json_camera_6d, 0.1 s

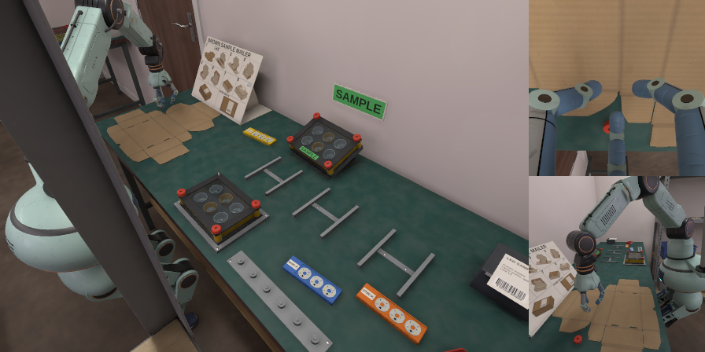R -450 -337 1373, 5 76 65, -98 16 -12, 38, tips 0 -27 147, 24 13 146, -23 13 147. Base. Camera 694, -4 -76 -65
{"arm": {"position": [-0.450, -0.337, 1.373], "rotation": [0.196, 0.632, -0.750, -0.980, 0.162, -0.120], "gripper": 0.038, "thumb": [0.000, -0.027, 0.147], "index": [0.024, 0.013, 0.146], "middle": [-0.023, 0.013, 0.147]}, "base": [0.000, 0.000, 0.000]}

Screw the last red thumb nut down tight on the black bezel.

{"arm": {"position": [-0.480, -0.364, 1.411], "rotation": [0.542, 0.536, -0.648, -0.840, 0.378, -0.390], "gripper": 0.037, "thumb": [0.000, -0.027, 0.147], "index": [0.023, 0.014, 0.146], "middle": [-0.023, 0.013, 0.147]}, "base": [0.000, 0.000, 0.000]}
